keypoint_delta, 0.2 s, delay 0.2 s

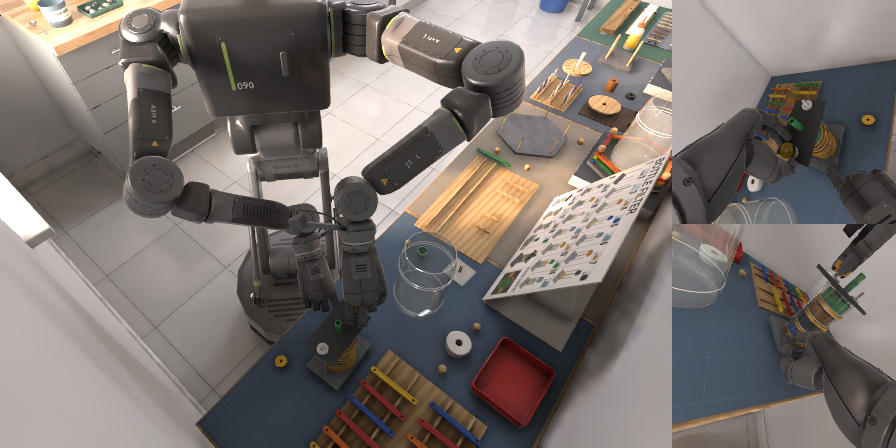R -35 883 431, 7 98 -19, 30 -20 -93, 0, tips 32 78 95, 28 110 121, 6 40 64, -10 37 59, -22 37 54. L 20 722 353, 0 100 0, -12 0 99, 29, tips 15 -25 124, 24 -69 125, 6 -69 125, -10 -40 64, -22 -39 58. Base. Camera 893, -1 79 61, 100 2 0

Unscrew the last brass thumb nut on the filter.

R499505500497501506497502505t500500500i499485505m500500501r500500500l500500501 L501500500500500495499500505t500495500i500504500m500505500r500500502l501500501 B500500500
